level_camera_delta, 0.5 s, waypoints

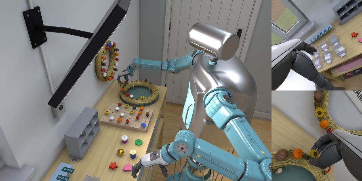R -108 961 1527, -2 100 0, -92 -2 38, 20, tips 15 29 124, 24 63 126, 6 64 125. L 52 753 545, 0 100 0, 100 0 -7, 96, tips 15 12 123, 21 -106 124, 4 -106 125. Base. Camera 1026, 0 56 83, 100 1 0

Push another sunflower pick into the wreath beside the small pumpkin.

R505543499500500498480t502530489i496480492m500482493 L498500501500500500500 B500500500
